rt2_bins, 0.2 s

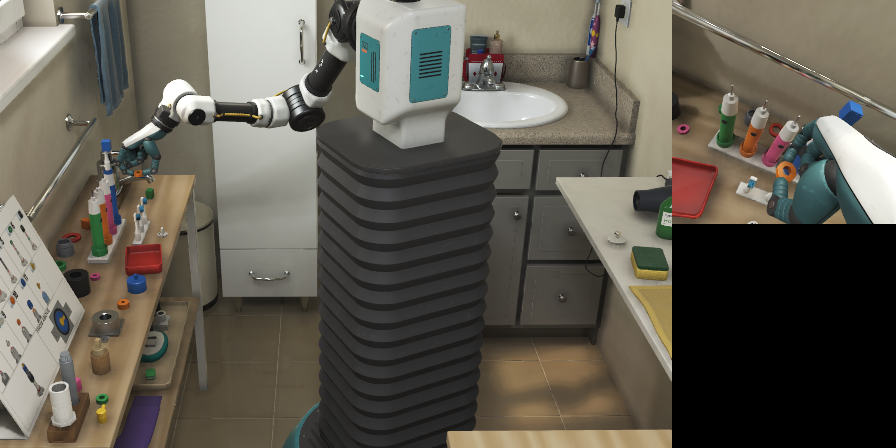R 483 -417 168, 13 22 -97, 88 -48 1, 9, tips 18 30 106, 18 63 108, 6 45 63, -10 42 56, -22 42 51. Base. Camera 944 1603 1040, -40 -80 -44, -90 44 0

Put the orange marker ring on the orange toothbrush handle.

0 158 136 139 128 129 160 255 128 128 128 128 128 129 128 128 128 128 128 128 128 128 128 128 128 128
